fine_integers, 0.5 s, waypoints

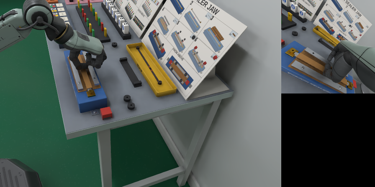R 595 -44 854, 3 1 -100, 98 -18 2, 3, tips 22 39 128, 24 69 130, 8 54 76, -13 51 67. Base. Camera 375 -690 1361, 42 60 -68, 86 -51 7
59452,-4428,85403,24098,20026,459,320,2247,3932,12820,2432,6946,13030,831,5378,7621,-1343,5104,6726,0,0,0

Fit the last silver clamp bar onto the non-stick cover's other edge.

59485,-4439,85141,24362,20234,39,0,2335,4552,12534,2541,6267,12657,833,5380,7612,-1341,5108,6718,12,1,-2
